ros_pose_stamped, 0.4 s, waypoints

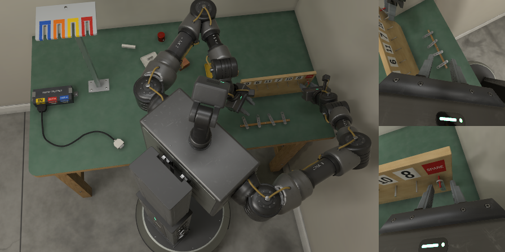R 724 -57 104, 45 62 -64, 81 -59 0, 40. L 399 33 190, 37 -51 -78, -92 -30 -24, 40. Base. Camera -253 -225 1518, 29 26 -92, 72 -70 3
right_pose: {position: {x: 0.7236, y: -0.0572, z: 0.1036}, orientation: {x: -0.807, y: -0.413, z: -0.376, w: 0.191}}
right_gripper: {position: 0.0400}
left_pose: {position: {x: 0.3993, y: 0.0327, z: 0.1898}, orientation: {x: 0.739, y: -0.585, z: 0.321, w: 0.090}}
left_gripper: {position: 0.0400}
base: {forward: 0.0000, left: 0.0000, turn_left: 0.000}

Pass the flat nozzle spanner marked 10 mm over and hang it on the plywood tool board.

right_pose: {position: {x: 0.6860, y: -0.0921, z: 0.1186}, orientation: {x: -0.807, y: -0.413, z: -0.376, w: 0.191}}
left_pose: {position: {x: 0.3991, y: 0.0329, z: 0.1897}, orientation: {x: 0.739, y: -0.585, z: 0.321, w: 0.090}}
base: {forward: 0.0003, left: 0.0000, turn_left: 0.000}
